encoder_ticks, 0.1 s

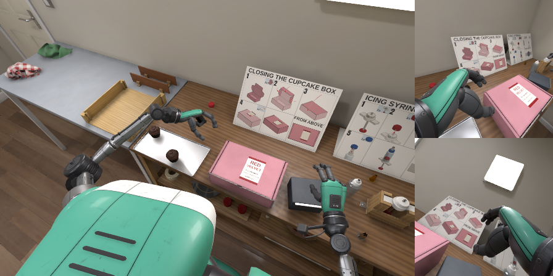R joints -20 60 10 124 127 2 -61, 505 -264 194, 73 39 -56, 56 11 82, 60, tips 15 9 124, 24 84 126, 6 84 125, -10 40 66, -21 40 60. L joints 41 58 -30 104 94 -52 20, 525 163 203, -8 -68 -73, -96 25 -13, 60, tips 15 -9 125, 23 -84 125, 6 -84 126, -10 -40 66, -21 -39 60. Torso joints 300. Base. Camera 32 -150 913, 51 33 -79, 47 -88 -7
1823,2730,2159,3454,3490,2070,1358,60,15,9,124,24,84,126,6,84,125,-10,40,66,-21,40,60,2513,2708,1706,3231,3121,1456,2281,60,15,-9,125,23,-84,125,6,-84,126,-10,-40,66,-21,-39,60,300,0,0,2048

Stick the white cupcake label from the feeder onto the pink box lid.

1823,2730,2159,3454,3490,2070,1358,60,15,10,124,24,84,126,6,84,125,-10,40,66,-22,40,59,2514,2707,1706,3228,3121,1454,2278,59,15,-9,125,23,-84,125,6,-84,126,-10,-40,66,-21,-39,59,300,0,0,2048
